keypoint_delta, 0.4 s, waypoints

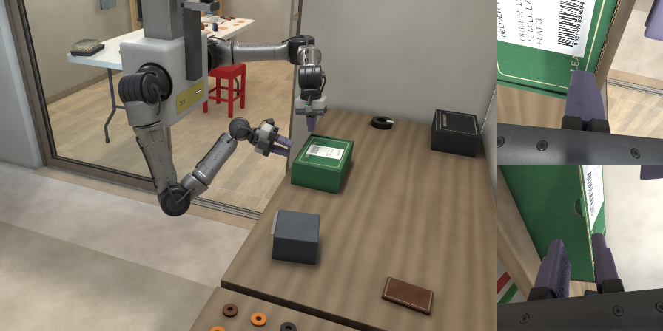R 149 655 1290, 93 24 -29, 23 -97 -6, 26. L 231 592 1332, 12 99 -5, -92 13 37, 0. Base. Camera 739, 1 49 87, 100 -3 0

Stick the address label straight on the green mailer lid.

R477443443470574525518498518 L500478597462506516536496486 B500500500
